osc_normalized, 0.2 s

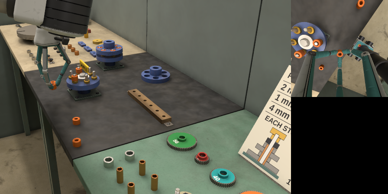R 395 0 67, -1 0 -100, -100 0 1, 15, tips 0 -13 197, 13 8 198, -11 8 198. Base. Camera 178 -1050 524, 44 78 -44, 88 -48 1

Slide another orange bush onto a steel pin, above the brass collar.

[0.211, 0.111, 0.169, 0.000, 0.024, 0.001, 0.44, 0.000, 0.000, 0.000, 0.000, 0.000, 0.000, 0.000, 0.000, 0.000, 0.000, 0.000, 0.000]
